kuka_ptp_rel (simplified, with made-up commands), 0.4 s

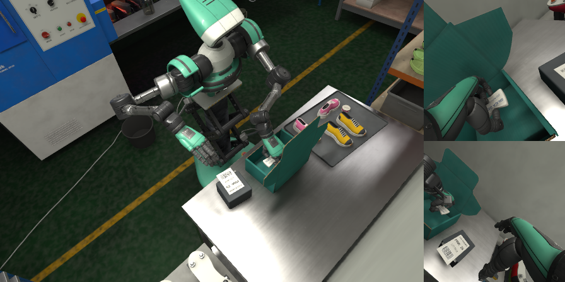R joints 102 104 -71 117 97 -64 5, 421 -421 1202, 25 4 -97, 95 18 25, 96, tips 15 -12 123, 21 106 124, 4 106 125, -13 107 122, -28 104 102. L joints 75 -9 -68 67 30 -87 61, 546 -165 1007, -1 1 -100, -100 9 1, 19, tips 16 -23 106, 17 -71 107, 6 -44 73, -9 -40 65, -22 -39 59. Torso joints 297. Base. Camera 941 -730 2065, -50 34 -79, 66 74 -10

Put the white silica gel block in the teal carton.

R: PTP_REL {A1 0.10, A2 0.06, A3 0.10, A4 -0.07, A5 0.15, A6 -0.12, A7 -0.11}
L: PTP_REL {A1 2.98, A2 -3.64, A3 -17.28, A4 -9.66, A5 7.96, A6 10.78, A7 11.99}
L: GRIP(18.9)
SET_torso({t1 -0.9})
